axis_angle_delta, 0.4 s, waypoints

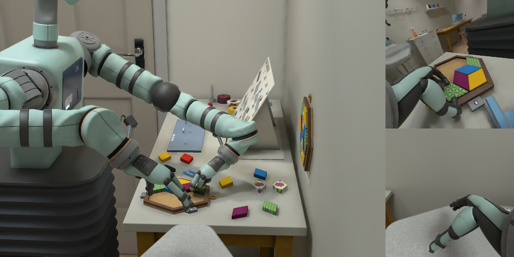R 421 -463 203, 22 36 -91, 85 -53 0, 81, tips 13 -10 103, 18 89 104, 3 90 105. L 442 -24 13, -41 23 -88, 50 87 0, 20, tips 13 -17 91, 14 -61 92, 5 -37 57. Base. Camera 562 -1456 705, -9 94 -34, 100 8 -2

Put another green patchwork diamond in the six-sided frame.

right position: 0.0 0.0 0.0
left position: 0.0 0.1 0.1; gripper: 2.3; thumb: 0.0 0.3 0.0; index: 0.0 -0.3 0.0; middle: 0.0 0.0 0.0
base: 0.0 0.0 0.0
